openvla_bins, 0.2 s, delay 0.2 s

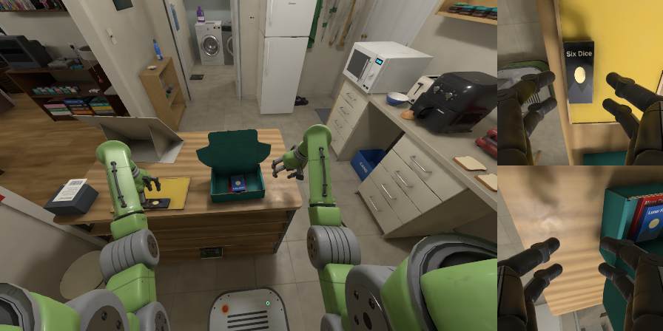R 149 30 729, -26 46 85, -96 -9 -25, 46, tips 19 -31 146, 18 31 147, -18 31 147, -18 -31 147. L -415 131 700, 1 66 75, 2 -75 66, 59, tips 18 38 147, 18 -37 147, -18 -38 146, -18 38 146. Base. Head -6 48. Camera 1546, 0 -67 -75

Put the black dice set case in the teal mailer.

128 128 128 128 128 128 94 128 128 128 128 128 128 128 128 128 128 128 128 128 134 134 128 126 125 120 128 128 128 128 128 128 128 128 128 128 128 128 128 128 128 128 128
